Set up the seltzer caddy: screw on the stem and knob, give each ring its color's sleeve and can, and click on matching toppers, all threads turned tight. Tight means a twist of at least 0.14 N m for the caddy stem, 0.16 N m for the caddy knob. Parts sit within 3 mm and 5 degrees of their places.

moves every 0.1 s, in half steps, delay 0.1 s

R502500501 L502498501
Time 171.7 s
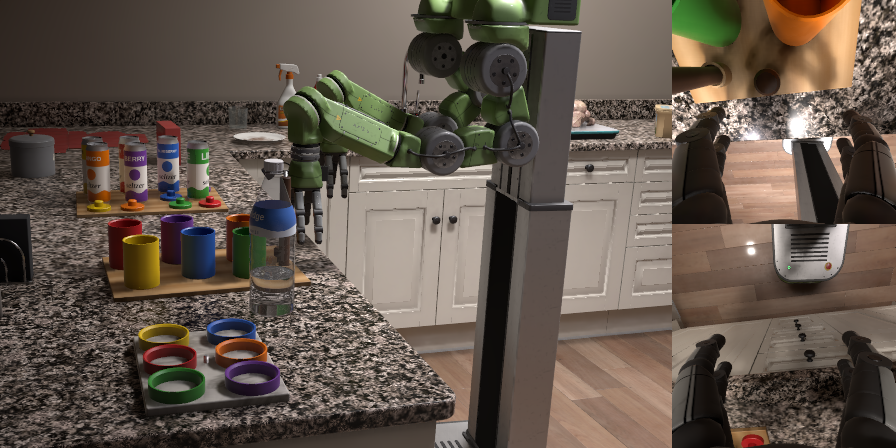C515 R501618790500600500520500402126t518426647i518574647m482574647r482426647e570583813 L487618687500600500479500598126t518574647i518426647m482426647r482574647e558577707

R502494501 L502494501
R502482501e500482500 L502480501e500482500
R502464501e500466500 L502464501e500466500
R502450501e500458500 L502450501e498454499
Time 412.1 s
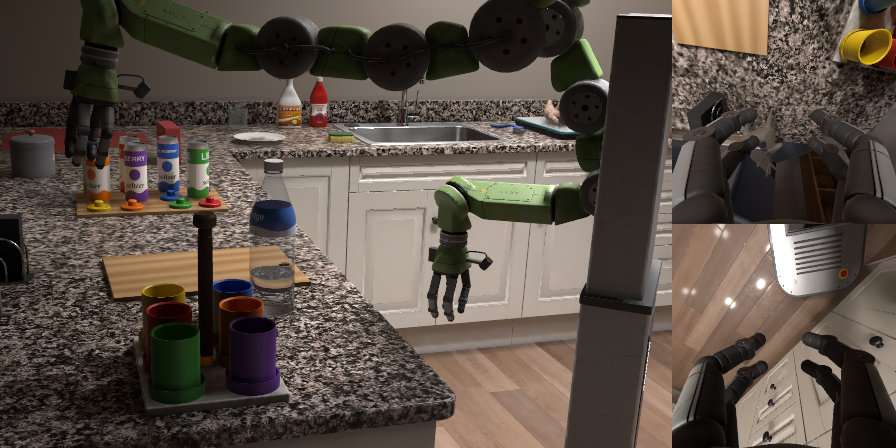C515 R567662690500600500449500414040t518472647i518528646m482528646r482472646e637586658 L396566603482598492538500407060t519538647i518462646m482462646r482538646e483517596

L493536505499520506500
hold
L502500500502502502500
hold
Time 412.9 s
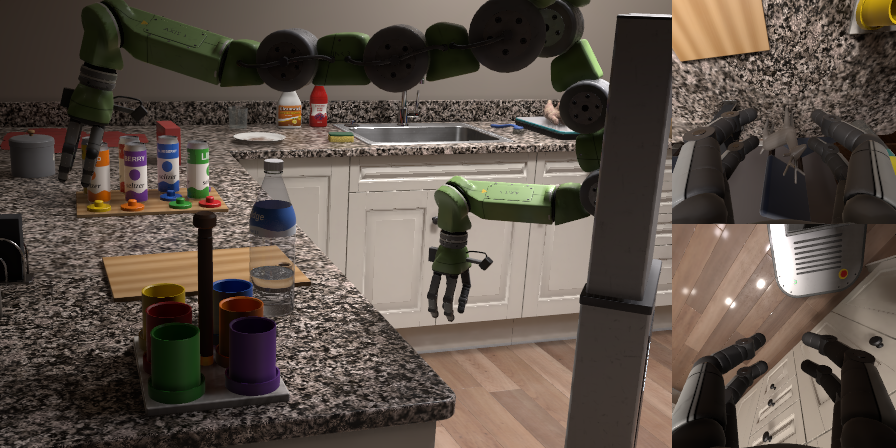C515 R567662690500600500449500414040t518472647i518528646m482528646r482472646e637586658 L392574606476597495520500402060t519538647i518462646m482462646r482538646e483523596

B503496500
B507491500
B512486500
B517480500
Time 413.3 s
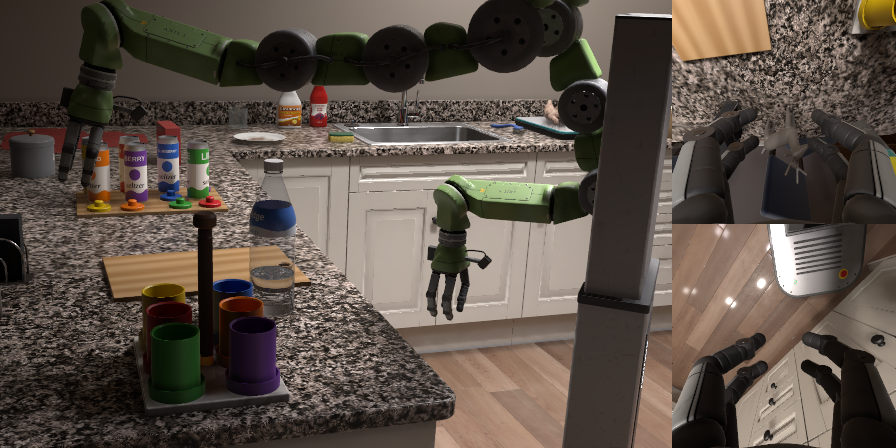C515 R566662692500600501449501414040t518472647i518528646m482528646r482472646e636586660 L392573608476597496520501402060t519538647i518462646m482462646r482538646e483523598

B520476501
B524471501
B527467500
B531463500
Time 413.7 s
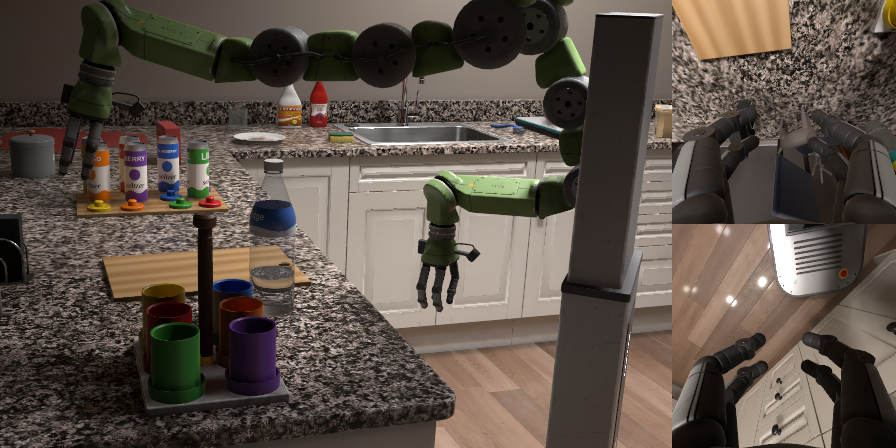C515 R562662706500600500449500414040t518472647i518528646m482528646r482472646e632586672 L388574622476597495520500402060t519538647i518462646m482462646r482538646e479523610

B534460501
B537457501
B539454500
B542450500
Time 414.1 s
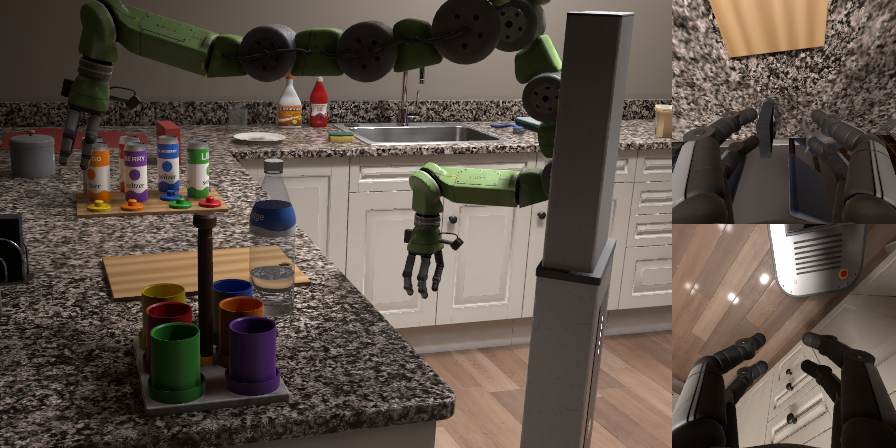C515 R554662730500600501449500414040t518472647i518528646m482528646r482472646e624586699 L380574646476597496520501402060t519538647i518462646m482462646r482538646e471523637

B544447501
B545446501
B546445501
B547443501
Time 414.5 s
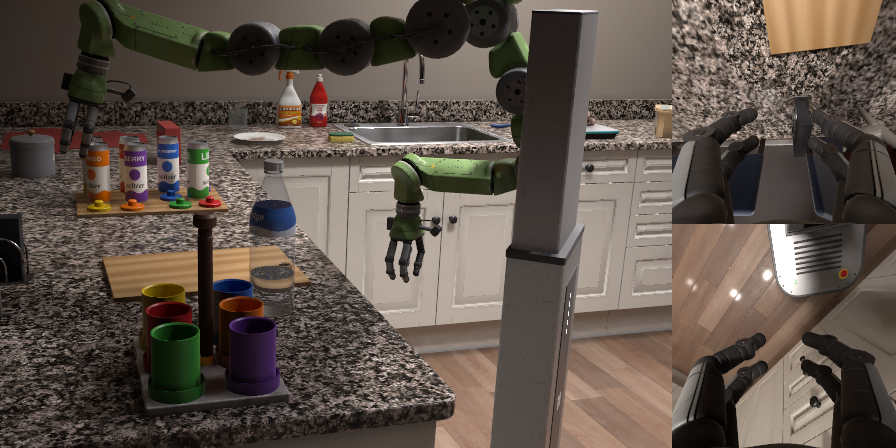C515 R547662755500600500449500414040t518472647i518528646m482528646r482472646e618586721 L373574671476597495520500402060t519538647i518462646m482462646r482538646e465523658

B549442501
B549442501
B549442500
B548442500
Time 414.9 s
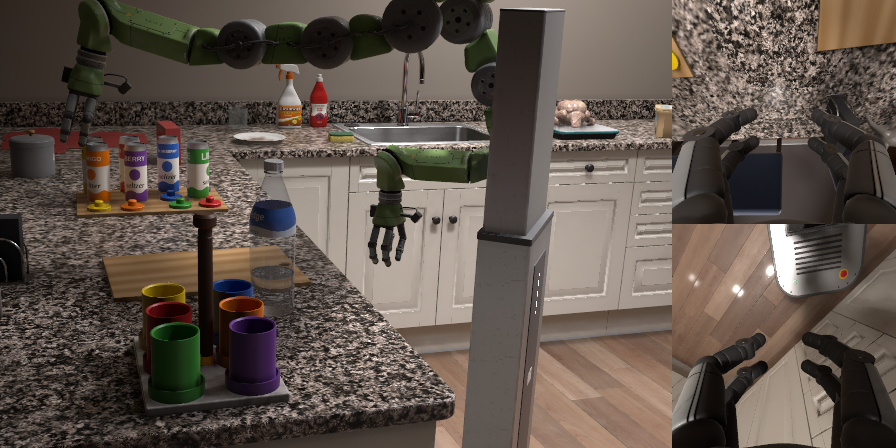C515 R538662785500600500450500414040t518472647i518528646m482528646r482472646e609586751 L364574701476597495521500402060t519538647i518462646m482462646r482538646e456523687

B548443501
B547444501
B545446501
B543449500
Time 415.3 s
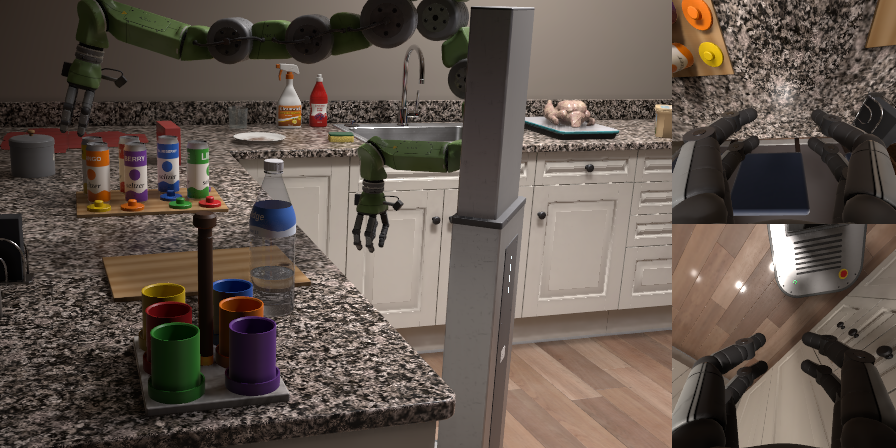C515 R528663816500600500450500413040t518472647i518528646m482528646r482472646e599586781 L355574731476597495521500402060t519538647i518462646m482462646r482538646e447523717

B541451501
B538454501
B535457501
B533461500
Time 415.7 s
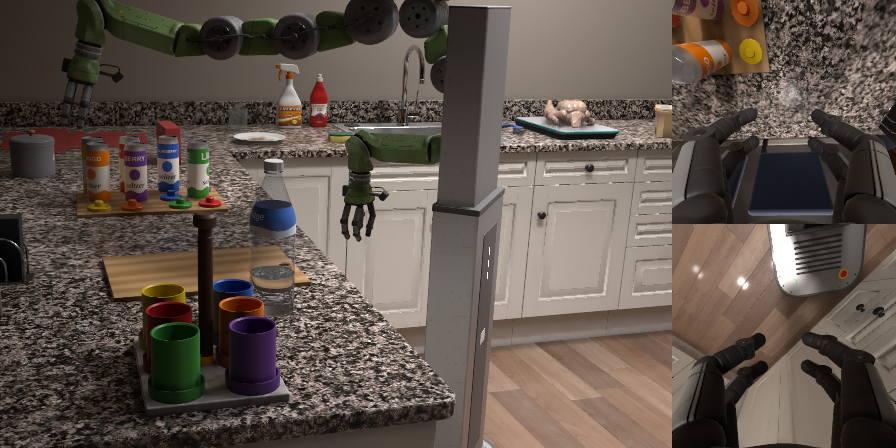C515 R521663841500600500450500413040t518472647i518528646m482528646r482472646e592586807 L347574755476597495521500402060t519538647i518462646m482462646r482538646e439523743

B530465500
B526469500
B522473501
B518478501
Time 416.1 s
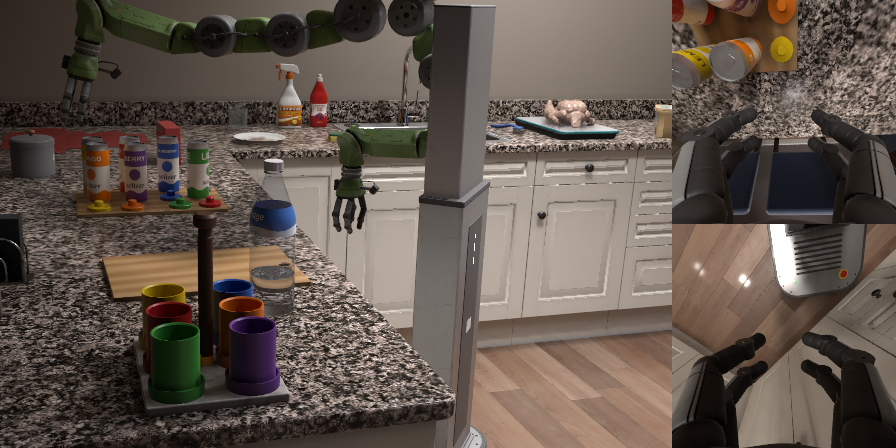C515 R515663859500600500450500413040t518472647i518528646m482528646r482472646e586586826 L341574774476597495521500402060t519538647i518462646m482462646r482538646e433523762

B515483500
B511487500
B507492500
hold
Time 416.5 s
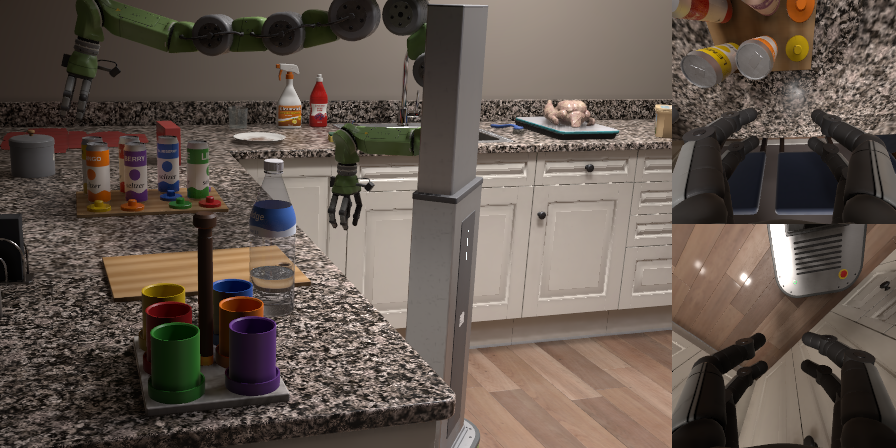C515 R512663867500600500450500413040t518472647i518528646m482528646r482472646e583586836 L339573782476597495521500402060t519538647i518462646m482462646r482538646e430523772

hold
hold
hold
hold
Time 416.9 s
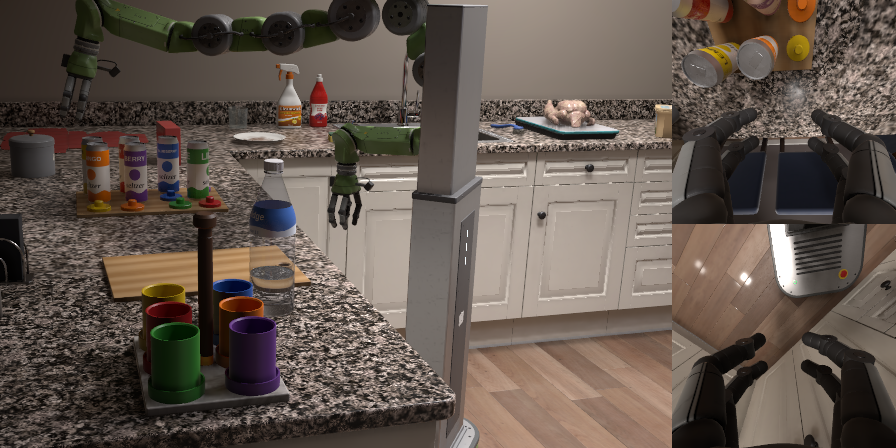C515 R512662867500600500450500413040t518472647i518528646m482528646r482472646e582586837 L339573781476597495521500402060t519538647i518462646m482462646r482538646e430523773

hold
hold
hold
hold
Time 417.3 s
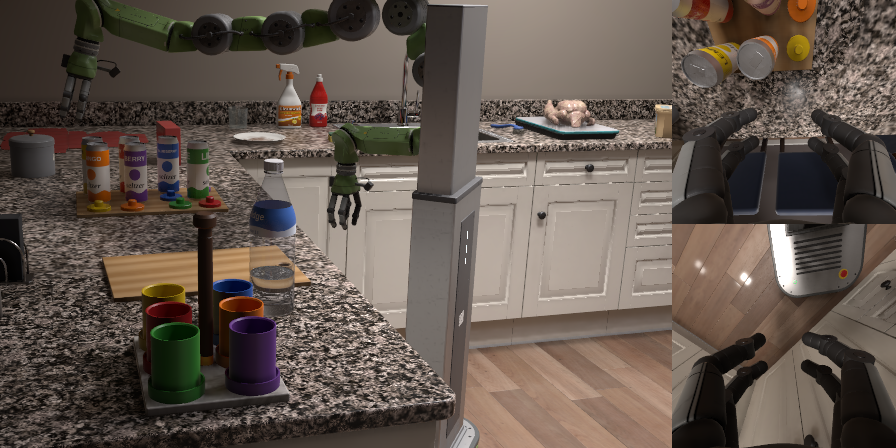C515 R512662868500600500450500413040t518472647i518528646m482528646r482472646e582586837 L339574782476597495521500402060t519538647i518462646m482462646r482538646e430523773

hold
L518492504500508500500
L534488511500518500500
L549492520500526502500
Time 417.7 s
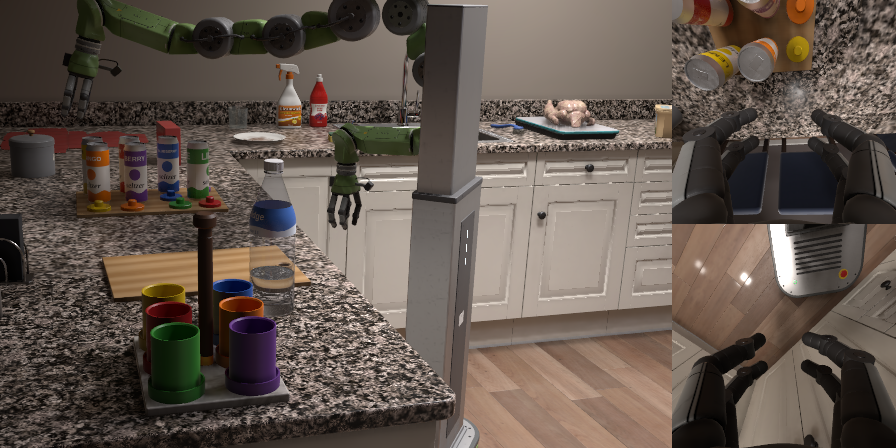C515 R512662867500600500450500413040t518472647i518528646m482528646r482472646e582586837 L340573782476597496517500402060t519538647i518462646m482462646r482538646e430525773

L554500525500532502500
L543520531500534502500
L525536536500534500500
L511550537500536498500
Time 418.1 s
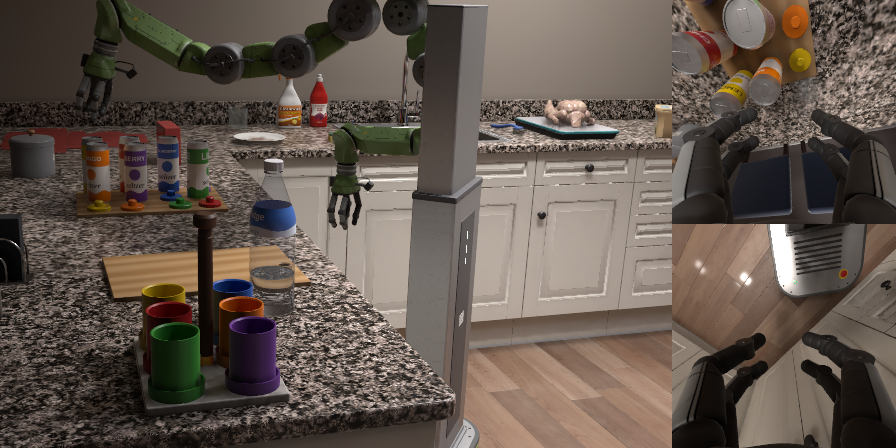C515 R512662867500600500450500413040t518472647i518528646m482528646r482472646e582586837 L349575788473596502495500400060t519538647i518462646m482462646r482538646e437540773

L503556533498536498500
L501552527498530498500
L501540516500522498500
L503520507502512500500
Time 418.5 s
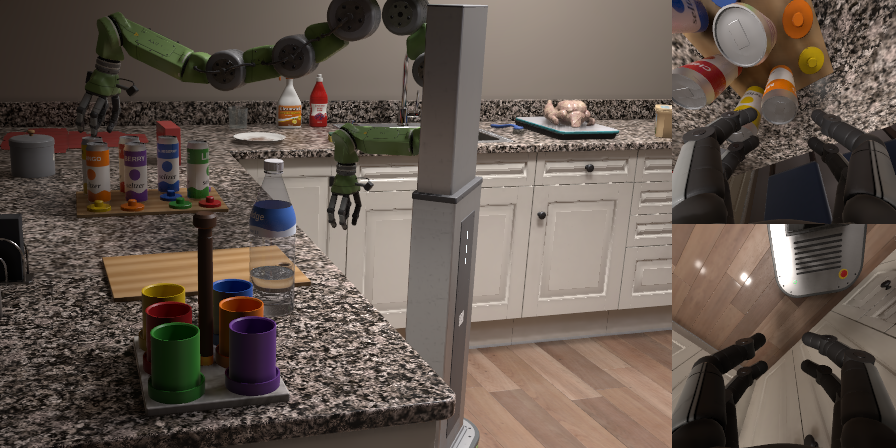C515 R512662867500600500450500413040t518472647i518528646m482528646r482472646e582586837 L349586795476597507472500404060t519538647i518462646m482462646r482538646e438544775

hold
hold
hold
L503518505498500500500
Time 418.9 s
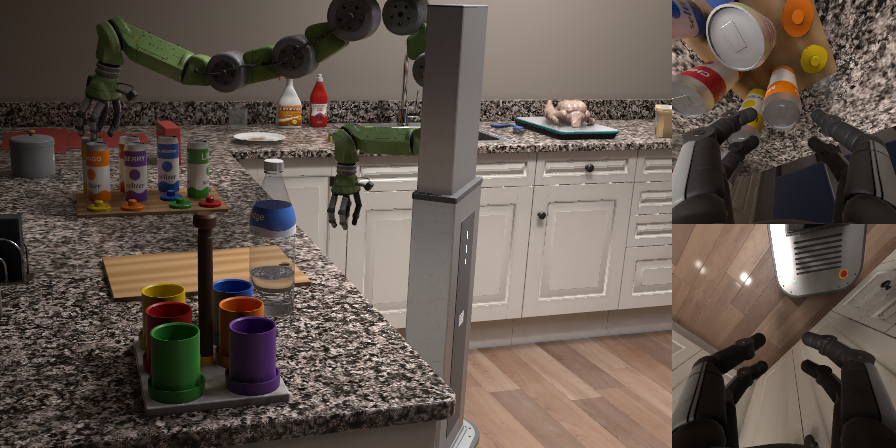C515 R512662867500600500450500413040t518472647i518528646m482528646r482472646e582586837 L349588795476597508469500405060t519538647i518462646m482462646r482538646e438545775

L505536507
L505548505
L504546501
L504540499
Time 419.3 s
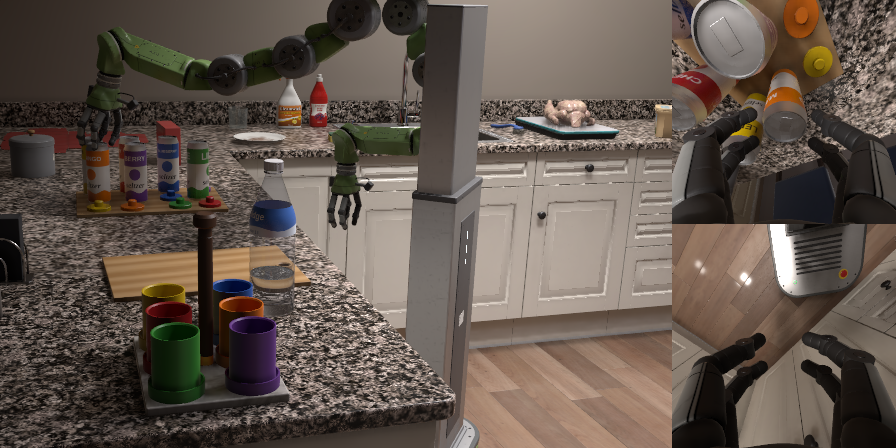C515 R512662868500600500450500413040t518472647i518528646m482528646r482472646e582586837 L350597796477597507469500405060t519538647i518462646m482462646r482538646e439548775

L502528498
L502516498
hold
hold
